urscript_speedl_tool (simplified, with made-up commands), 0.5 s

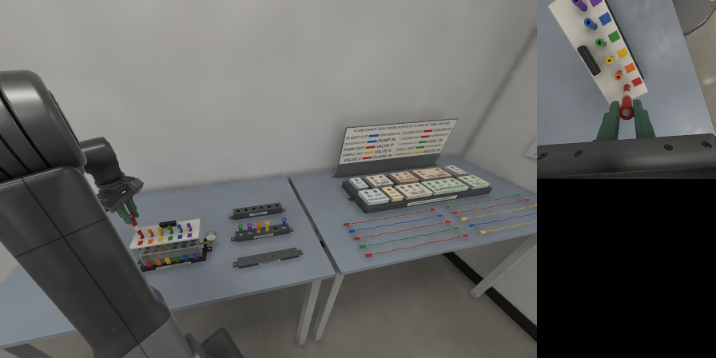R -434 460 464, 1 100 1, -18 1 -98, 18. Base. Camera 691, 0 56 83, 100 0 0

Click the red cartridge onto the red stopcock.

speedl(in_tool([0.002, 0.001, 0.027, 0.00, 0.00, 0.00]), a=5)
rq_move(255)
set_base([0.000, 0.000, 0.000])
